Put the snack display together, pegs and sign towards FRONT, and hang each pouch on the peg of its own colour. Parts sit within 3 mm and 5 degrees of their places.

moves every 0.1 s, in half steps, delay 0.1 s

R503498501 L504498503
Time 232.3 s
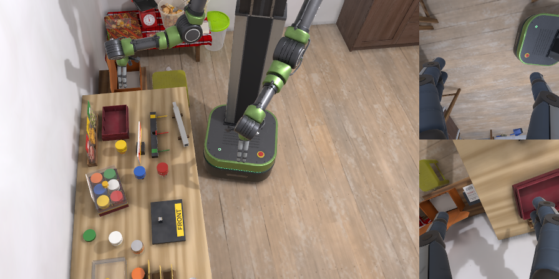C556 R401844580500600500488500401126t500425646i512574647m488574647e480780592 L540838474500600500512500599126t500575645i512426647m488426647e580753528

B504503500
B513510500
B526519500
B537528500
B545534500
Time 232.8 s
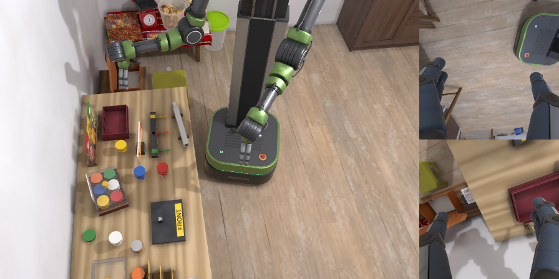C556 R404844574501600499488500401126t500425646i512574647m488574647e483780587 L544837469501600500512500599126t500575645i512426647m488426647e583753522

B548536500
B545534500
B538529500
B527520499
B514510499
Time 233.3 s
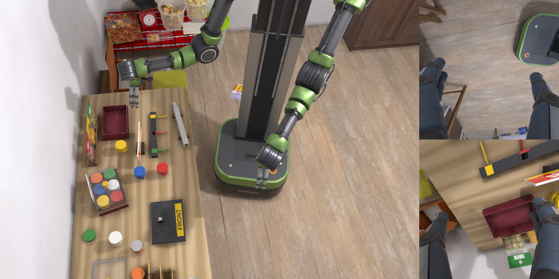C556 R420844548500600501488501401126t500425646i512574647m488574647e497780563 L559839442500600501512499599126t500575645i512426647m488426647e597753498

hold
hold
hold
hold
hold
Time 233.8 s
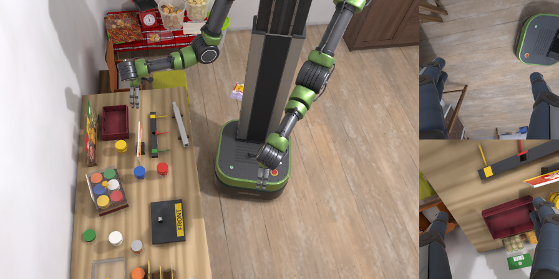C556 R419844548501600500488500401126t500425646i512574647m488574647e499780559 L559838442500600500513500599126t500575645i512426647m488426647e599754495

hold
hold
hold
hold
hold
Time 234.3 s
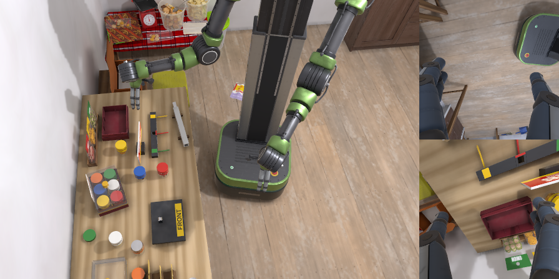C556 R420844547500600500488500401126t500425646i512574647m488574647e499780559 L560838441500600500512500599126t500575645i512426647m488426647e599753494

hold
hold
R502502499499506503500t500501500i500499500m500499500
R503510501495514504500t500510500i500490500m500490500
R501520502494524505500t500512500i500488500m500488500
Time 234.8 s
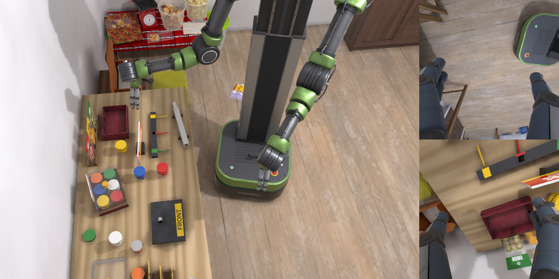C556 R420844547500600500487500401126t500426646i512573647m488573647e499780559 L560838441500600500512500599126t500575645i512426647m488426647e599753494

R501526502491534509500t500511500i500489500m500489500
R502532499489542510500t500510499i500490499m500490499
R501532497487546510500t500511500i500489500m500489500 L502498504
R502534495487548510500t500511500i500489500m500489500
R504532494487550510500t500512500i500488500m500488500
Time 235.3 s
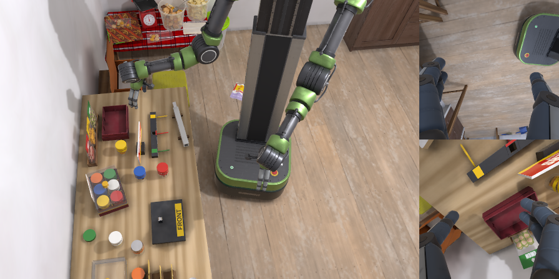C556 R420850546494600494464493407092t500444646i512554647m488554647e499780560 L559838441500600500512500599126t500575645i512426647m488426647e599753494

R504530494489550510500t500511500i500489500m500489500
R505528496489552510500t500511500i500489500m500489500
R506526495490552507500t500511500i500488500m500488500
R506524493490552507500t500512500i500488500m500488500
R507522492491552504500t500504499i500497499m500497499
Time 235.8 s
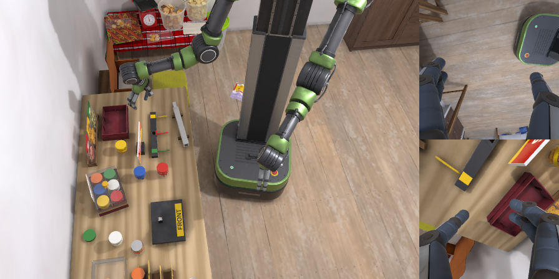C556 R420856545485598491436483425059t500461646i512537647m488537647e498780561 L559838441500600500512500599126t500575645i512426647m488426647e599753494

R507518492491552504500t500515497i500488498m500488498
R510516493491552504500t500504499i500497499m500497499
R512514492492552502500t500515497i500488498m500488498
R514512491492552502500t500496501i500502501m500502501
R514508491493552499500
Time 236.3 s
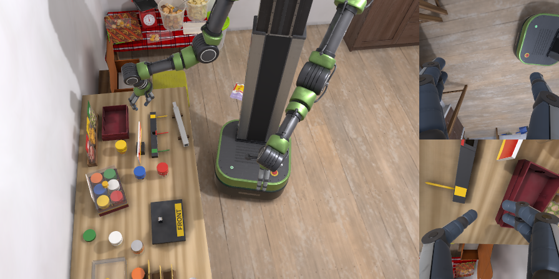C556 R421860543479598492415478452033t500475644i512526645m488526645e499781561 L559838441500600500512500599126t500575645i512426647m488426647e599753494

R516506492493552499500
R516504492494552496500t500497501
R518504491494552496500
R518502491495552494500
R521502492495552494500
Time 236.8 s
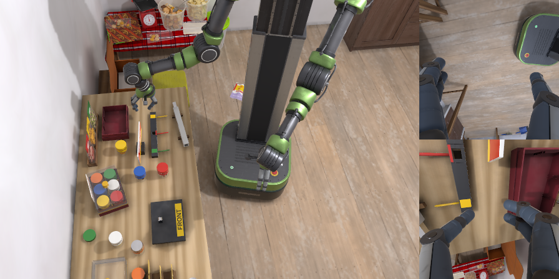C556 R424861541479598495404478485045t500468645i512530647m488530647e500781562 L559838441500600500512500599126t500575645i512426647m488426647e599753494

R521500492496552491500
R523500493496552491500
R523500493496550491500
R526500494496550491500
R526500494495550489500
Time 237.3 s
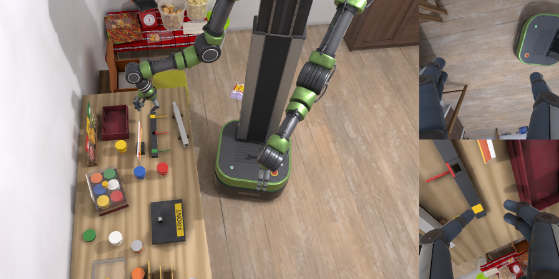C556 R428862540483599500403484519045t500468645i512530647m488530647e501781563 L559838441500600500512500599126t500575645i512426647m488426647e599753494

R527500496495552489500
R527498496494552487500
R527498496496552486500
R527498496496550486500
R527500496496550486500
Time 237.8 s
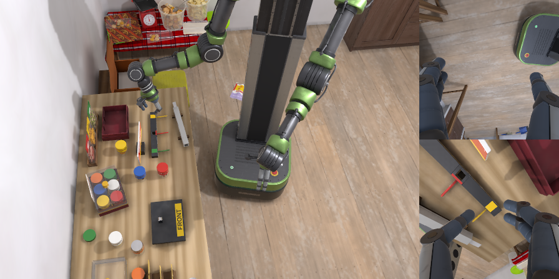C556 R432862539491600501414492551045t500468645i512530647m488530647e504782564 L559838441500600500512500599126t500575645i512426647m488426647e599753494

R528500498496550486500
R530498497495550485500
R530498497495550485500
R530498497495550485500
R528498498495550485500
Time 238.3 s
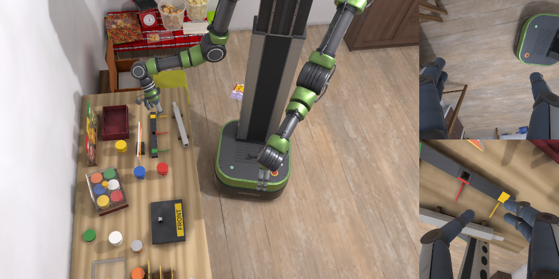C556 R438862538501600500435501576045t500468645i512530647m488530647e507783565 L559838441500600500512500599126t500575645i512426647m488426647e599753494

R528498498495550485500
R530498497495550485500
R530498497495550485500
R529496495495550485500
R530498497495550485500
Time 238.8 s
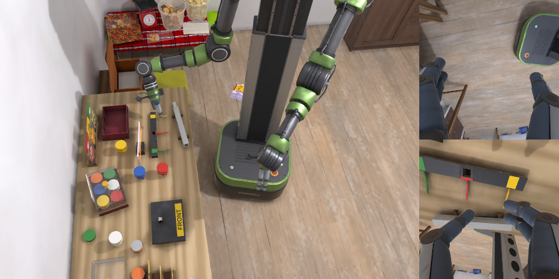C556 R443862537511599495464509593045t500468645i512530647m488530647e512784567 L559838441500600500512500599126t500575645i512426647m488426647e598753494

R527498496495550485500
R530498497496550482500
R530498497494550483500
R530496497494550483500
R530496497495550485500
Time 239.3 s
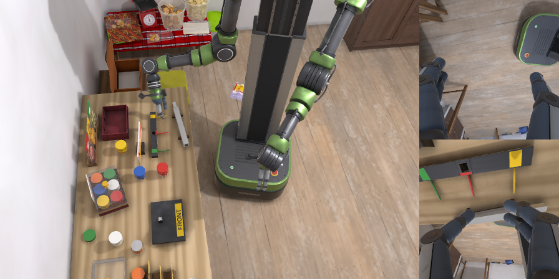C556 R448862536519597487498513599045t500468645i512530647m488530647e519784568 L559838441500600500512500599126t500575645i512426647m488426647e598753494

R528496498495550485500
R528496498495550485500
R528498498494550483500
R528496498494550483500
R530498499494550483500
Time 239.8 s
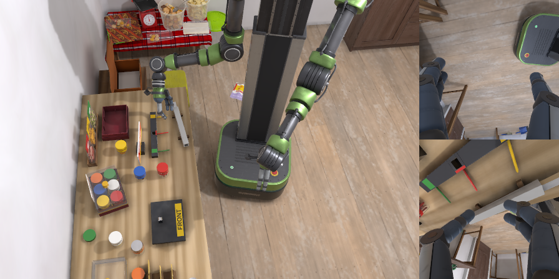C556 R454861535524594477532515594045t500468645i512530647m488530647e527784568 L559838441500600500512500599126t500575645i512426647m488426647e598753494

R529496500494548483500
R530498499494548483500
R529496500494548483500
R530496499494550483500
R530496499494550483500
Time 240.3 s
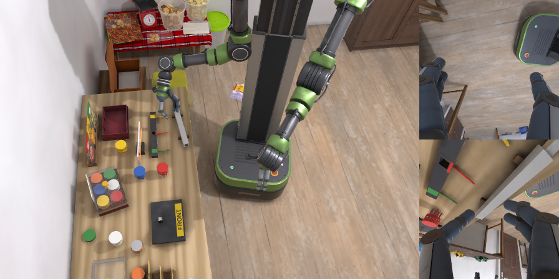C556 R459861534525590465562512578045t500468645i512530647m488530647e536784568 L559838441500600500512500599126t500575645i512426647m488426647e598753494

R529496500494550483500
R530498499494550483500
R529498501492550484500
R529498501492548484500
R529498501493546486500
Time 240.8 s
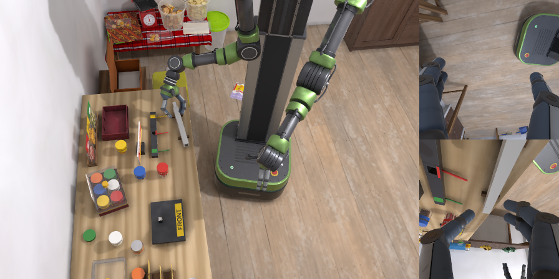C556 R464861533522586454585506553045t500468645i512530647m488530647e546782568 L559838441500600500512500599126t500575645i512426647m488426647e598753494

R528498502493542486500
R523498502495536489500
R517498503496528491500
hold
hold
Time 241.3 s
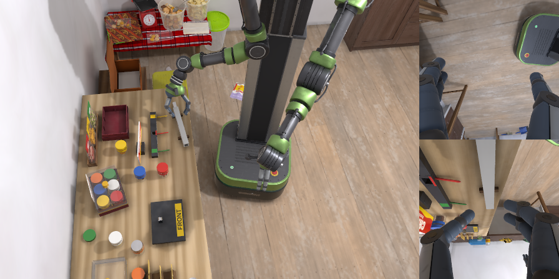C556 R468860533517582446595500530045t500468645i512530647m488530647e554779567 L559838441500600500512500599126t500575645i512426647m488426647e598753494

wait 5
R504498503
hold
hold
hold
R502516504
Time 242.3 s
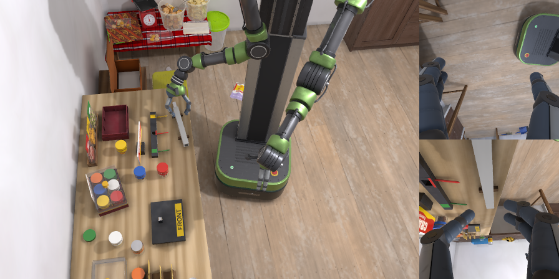C556 R469860533516582445596500528045t500468645i512530647m488530647e555779567 L559838441500600500512500599126t500575645i512426647m488426647e598753494

R500538504
R498566505
R496584506
R498586505
R500580504
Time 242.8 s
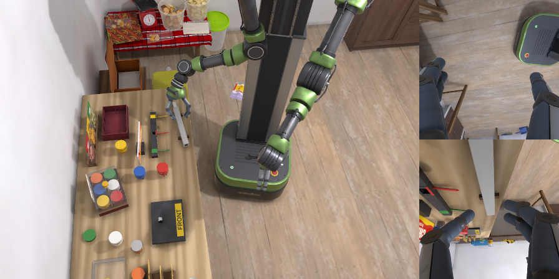C556 R468868534516582445596500528045t500468645i512530647m488530647e552780567 L559838441500600500512500599126t500575645i512426647m488426647e598753494

R502568504
R502556504
R502538504
hold
hold
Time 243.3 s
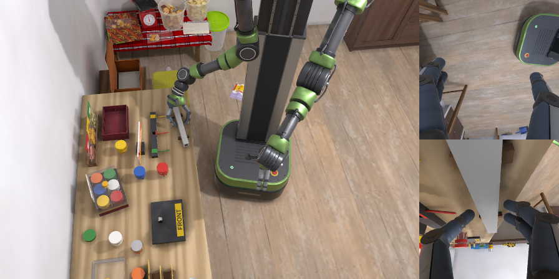C556 R468881534516582445596500528045t500468645i512530647m488530647e544782567 L559838441500600500512500599126t500575645i512426647m488426647e598753494

Rt500504500i500496500m500496500
Rt500512500i500488500m500488500
Rt500512500i500488500m500488500
Rt500511500i500488500m500488500
Rt500508497i500494498m500494498
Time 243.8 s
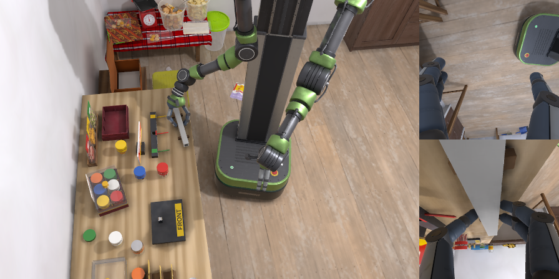C556 R468882534516582445596500528027t500477646i512522647m488522647e543782567 L559838441500600500512500599126t500575645i512426647m488426647e598753494

Rt500517492i500487495m500487495
Rt500528485i500479490m500479490
Rt500529484i500476489m500476489
R503496501t500528485i500475489m500475489
R503482501t500527486
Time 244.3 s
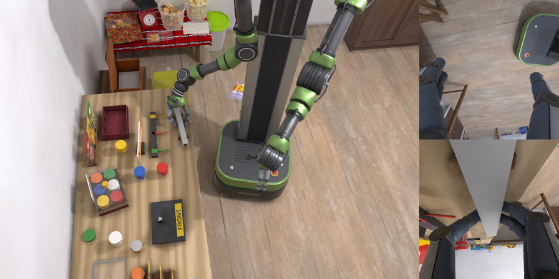C556 R468882534516582445596500528019t500483644i512519646m488519646e543782567 L559838441500600500512500599126t500575645i512426647m488426647e598753494

R503466501
R501448502
R501436502
R501436502
R503444501
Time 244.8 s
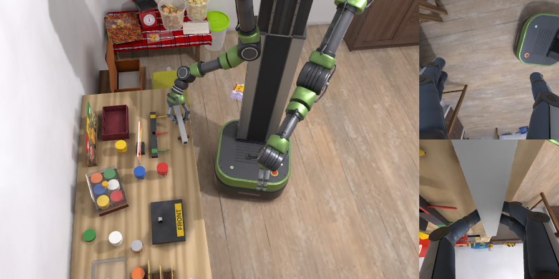C556 R468876534516582445596500528019t500483644i512519646m488519646e547782567 L559838441500600500512500599126t500575645i512426647m488426647e598753494

R503462501
hold
hold
hold
hold
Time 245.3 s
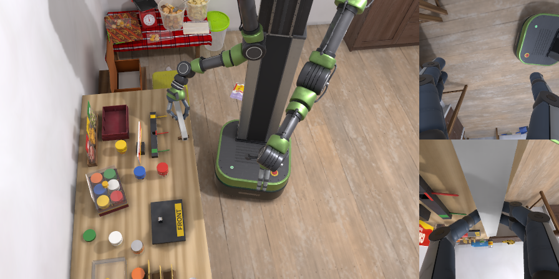C556 R468869534516582445596500528019t500483644i512519646m488519646e551781567 L559838441500600500512500599126t500575645i512426647m488426647e598753494

R497490495498496505500
R494482487496490511500
R490468474494480516500
R486460462494472520500
R484452452492466526500
R481448445492462530500
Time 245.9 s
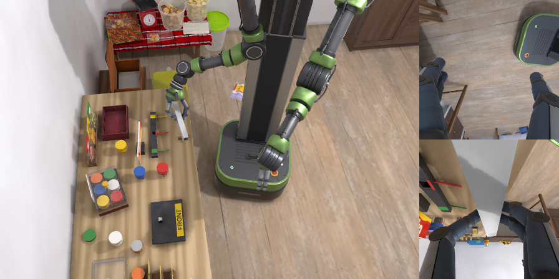C556 R467866531515582445593507535019t500483644i512519646m488519646e551781568 L559838441500600500512500599126t500575645i512426647m488426647e598753494

R481446441490460531500
R480446439489458534500
R481446436489458534500
R482448433489460534500
R483446431489460534500
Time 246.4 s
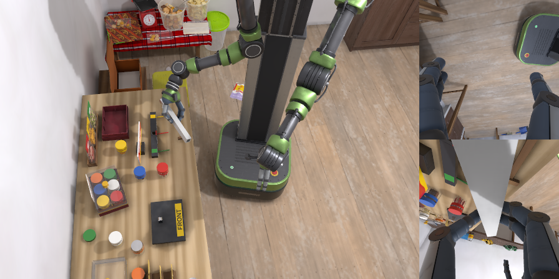C556 R463856519513582444578527557019t500483644i512519646m488519646e548781571 L559838441500600500512500599126t500575645i512426647m488426647e598753494

R484448430489460534500t500526488
R486448429489460534500
R485448427489460534500
R487448426490462536500
R488448424490462536500
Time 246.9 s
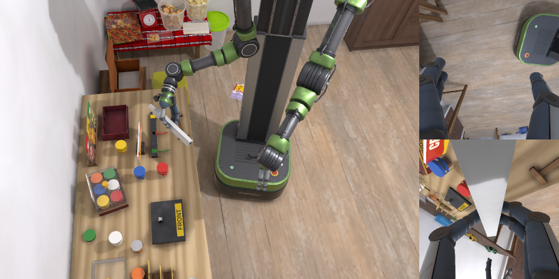C556 R459847506510581442552545572019t500482644i512519646m488519646e542783573 L559838441500600500512500599126t500575645i512426647m488426647e598753494

R490448423490462536500
R492448422490462536500
R492448422490462536500
R494448421490462536500
R494448421491462537500
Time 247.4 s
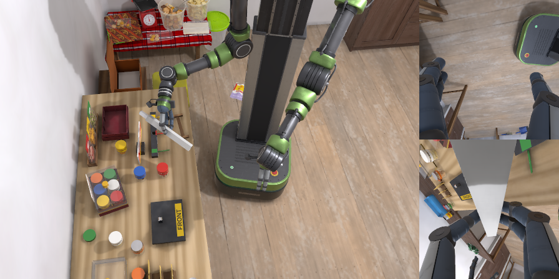C556 R457838490506579440520558579019t500482644i512519646m488519646e534784573 L559838441500600500512500599126t500575645i512426647m488426647e598753494

R494448421491462537500
R495448420491462537500
R494448418490464536500
R496448418489464536500
R496448418489464536500
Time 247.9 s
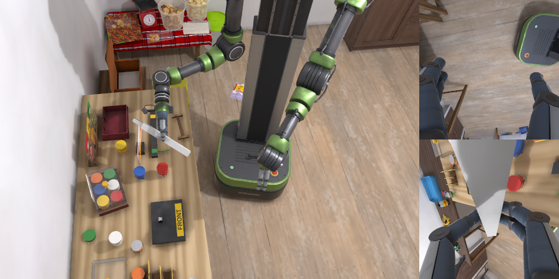C556 R455828475502577436486563576019t500482644i512519646m488519646e525784568 L559838441500600500512500599126t500575645i512426647m488426647e598753494

R497448419489462538500
R495448420491462537500
R497448419491464537500
R497448419491464537500
R497446419489464538500
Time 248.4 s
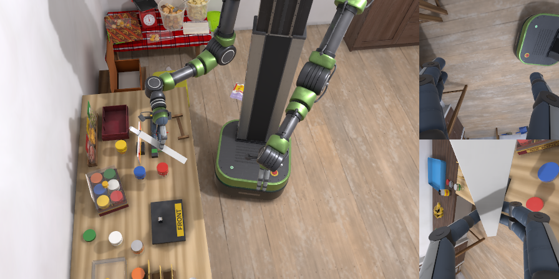C556 R454819459500573432453560564019t500482644i512519646m488519646e515784561 L559838441500600500512500599126t500575645i512426647m488426647e599753494

R497446419489464538500
R499446419489464538500
R500446420489464538500i500474488m500474488
R500446420489464538500
R500444420491464537500
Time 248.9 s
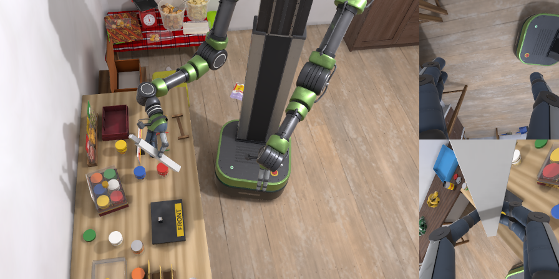C556 R453809443499568427426549546019t500482644i512519646m488519646e505781550 L559838441500600500512500599126t500575645i512426647m488426647e599754494

R502444420491464537500
R500444420492464539500
R502444420489464538500
R501442422490464540500
R502442421489464538500
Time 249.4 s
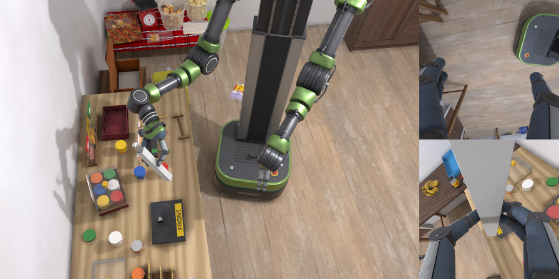C556 R453800427500563423407530524019t500482644i512519646m488519646e496775538 L559838441500600500512500599126t500575645i512426647m488426647e599754494

R502442424491466537500
R503444428490466536500
R504448434492470535500
R504456447493476528500
R505466460495482522500
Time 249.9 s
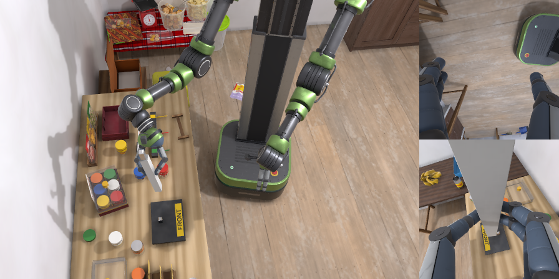C556 R453789412504558419400507500019t500482644i512519646m488519646e488765524 L559838441500600500512500599126t500575645i512426647m488426647e599754495

R502476477497488512500
R504486489
hold
hold
hold
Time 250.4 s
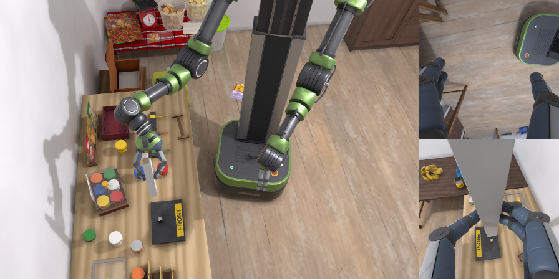C556 R453785406505557418400497492019t500482644i512519646m488519646e486761519 L559838441500600500512500599126t500575645i512426647m488426647e599754495

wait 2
R502502504 L504502503e497498495
R502510504e498510496 L504512503e497508495
R502524504e498524496 L504526505e497520495
R504538503e498538496 L504538503e497534495
R504552503e498548496 L504552503e497542493
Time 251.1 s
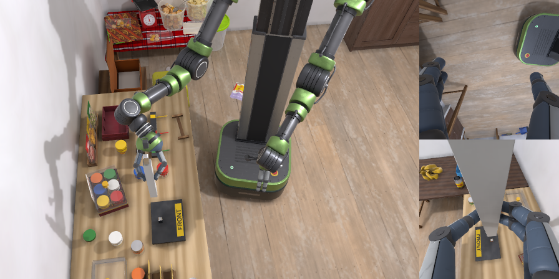C556 R453788406505557418400497492019t500482644i512519646m488519646e486762519 L559841441500600500512500599126t500575645i512426647m488426647e599755495

R504564503e498554496 L504564503e494542487
R504564503e498556496 L502566504e492542488
R504564503e498554496 L502564504e492542488
R504556503e498554496 L502556504e496546491
R504556503e498554496 L504554503e497548493
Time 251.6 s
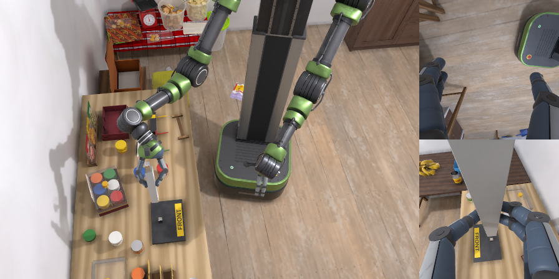C556 R453800406505557418400497492019t500482644i512519646m488519646e486773519 L559853441500600500512500599126t500575645i512426647m488426647e598765494

R504554503t500525489e497554495 L504556503e497550493
R504554503e497554495 L504554503e497554495
R503554501e497556495 L504556503e497552495
R501556502e497556495 L504558503e497552495
R501558502e498556496 L504560505e497552493
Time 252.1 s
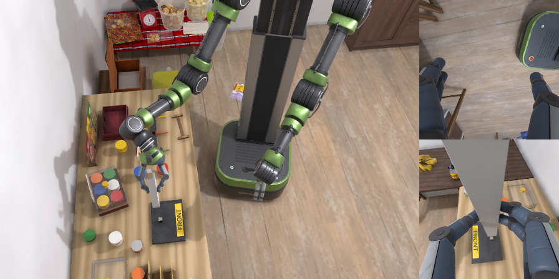C556 R453811406505557418400497492019t500481644i512518646m488518646e486784519 L559864441500600500512500599126t500575645i512426647m488426647e598775494

R502556504t500527487e498556496 L502556504e497554495
R504554503e498556496 L502556504e498554496
R504554503e498556496 L502554504e498554496
R504554503e498556496 L504554503e498554496
R504556503e498556496 L504556503e497552495
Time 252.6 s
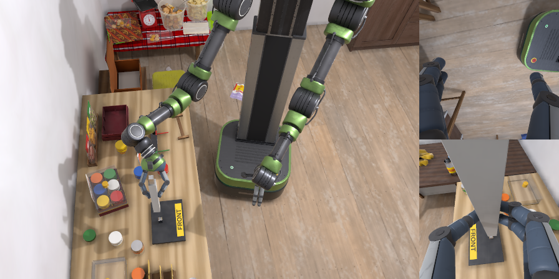C556 R453822406505557418400497492019t500481644i512518646m488518646e486795519 L559875441500600500512500599126t500575645i512426647m488426647e598787494

R504556503e498556496 L504556503e497552495
R504556503e498556496 L504558503e497552495
R504556503e498556496 L502556504e497554495
R502554504e498556496 L502554504e498556496
R501548502e497556495 L502548504e500560500
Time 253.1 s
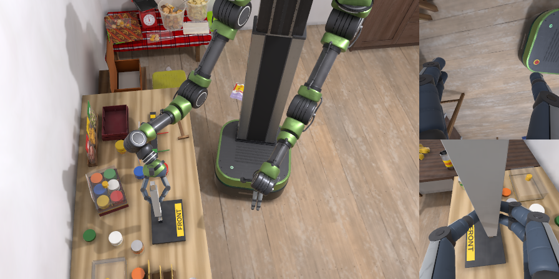C556 R453834406505557418400497492019t500481644i512518646m488518646e486807519 L559887441500600500512500599126t500575645i512426647m488426647e598798493

R501538502e497548495 L504538503e501556502
R503524501e497534495 L504526503e501540502
R504510503 Le499518498
hold
hold
